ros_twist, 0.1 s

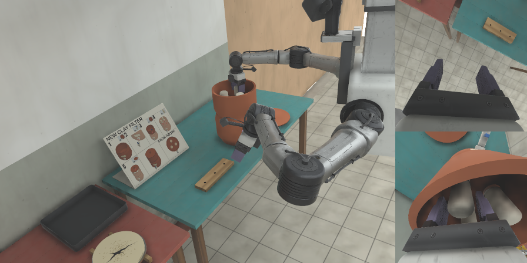R 655 -401 285, 0 0 -100, -76 65 0, 58. L 424 301 379, 47 0 -88, 0 -100 0, 70. Base. Camera 83 1254 1086, 40 -76 -51, -91 -38 -14

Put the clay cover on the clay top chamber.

right_twist: {linear: {x: 0.000, y: 0.000, z: 0.050}, angular: {x: 0.00, y: 0.00, z: 0.49}}
right_gripper: {position: 0.058}
left_twist: {linear: {x: 0.000, y: 0.000, z: 0.000}, angular: {x: 0.00, y: 0.00, z: 0.00}}
left_gripper: {position: 0.070}
cmd_vel: {linear: {x: 0.000, y: 0.000}, angular: {z: 0.00}}
